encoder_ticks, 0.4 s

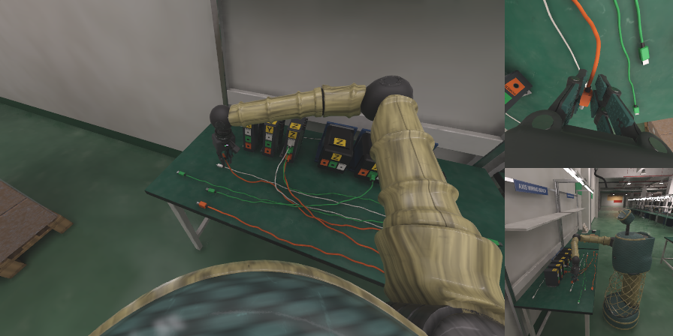R joints 99 27 73 104 -93 -70 56, 737 28 105, 15 6 -99, -36 93 0, 18. Torso joints 631. Base. Head -8 47. Camera 129 -12 679, 68 -9 -73, -14 -99 0
3178,2355,2882,3228,995,1246,2687,18,631,0,0,2048,1958,2581

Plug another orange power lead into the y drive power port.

3195,2426,2858,3262,978,1211,2983,0,631,0,0,2048,1958,2581
